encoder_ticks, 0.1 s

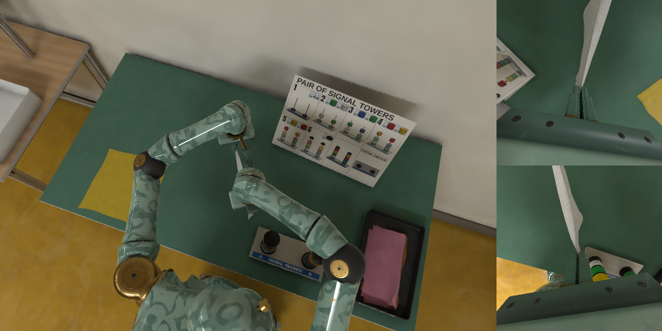R joints 128 -9 -105 81 147 -92 65, 430 112 1000, 1 -1 -100, 71 -71 1, 2. L joints 95 38 -64 82 138 -144 -37, 577 253 998, 0 1 -100, -70 71 1, 2. Torso joints 251. Base. Camera 217 -12 2005, 30 18 -94, 51 -86 0
3510,1941,850,2966,3718,1002,2792,2,3125,2476,1315,2978,3613,415,1622,2,251,0,0,2048

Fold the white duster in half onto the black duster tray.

3510,1947,850,2970,3716,1003,2791,4,3127,2471,1313,2975,3612,414,1624,4,251,3,-5,2040
